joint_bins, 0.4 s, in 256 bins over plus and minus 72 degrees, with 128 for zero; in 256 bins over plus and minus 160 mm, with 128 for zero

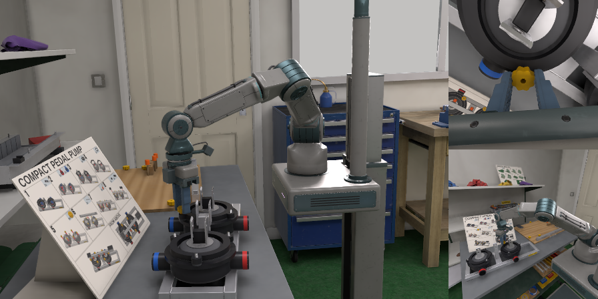R joints -74 56 -55 76 46 71 164, 497 433 975, 0 0 -100, -55 84 0, 28. Torso joints 545. Base. Camera 433 1627 1399, -4 -97 -22, -100 6 -4

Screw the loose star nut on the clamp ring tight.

128 128 128 128 128 128 129 99 128 128 128 128
